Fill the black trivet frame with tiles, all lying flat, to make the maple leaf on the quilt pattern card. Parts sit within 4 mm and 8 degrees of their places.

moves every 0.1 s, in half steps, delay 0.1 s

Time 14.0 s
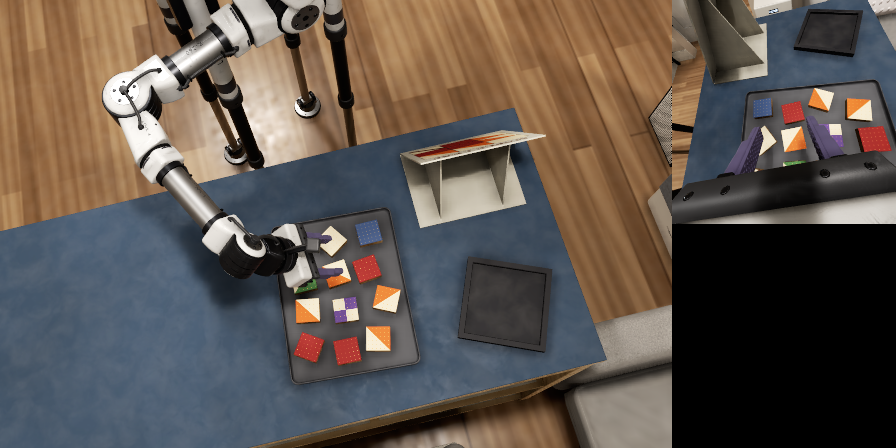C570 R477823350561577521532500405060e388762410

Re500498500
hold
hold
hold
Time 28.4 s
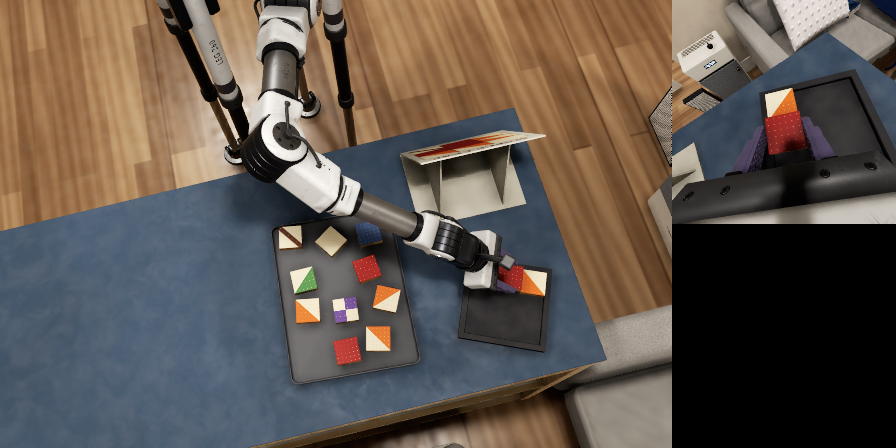C570 R567845344565575489483500401048e457751375

R500502500
R500506500
R500510500500500498500
R500510500
R500514500
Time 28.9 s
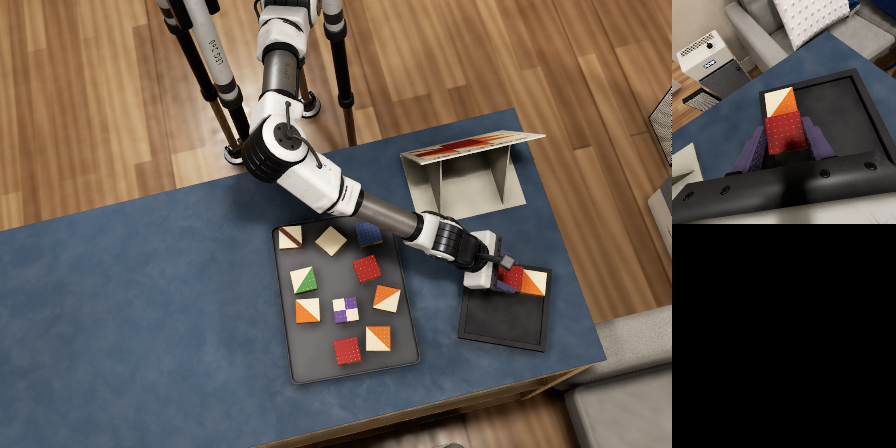C570 R567846344565575489483500401048e457752375

R500518500
R500520502
R502516502
R502510504500500500515
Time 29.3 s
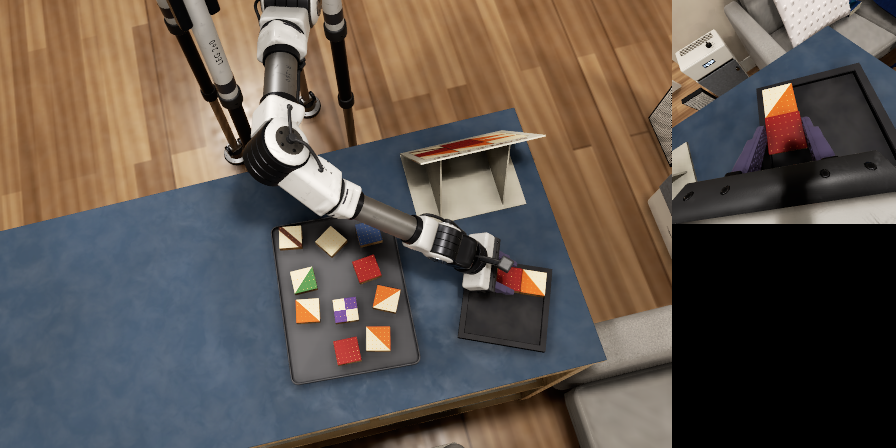C570 R567849344566575489483500401048e458754375

R500504502500500500512
hold
hold
hold
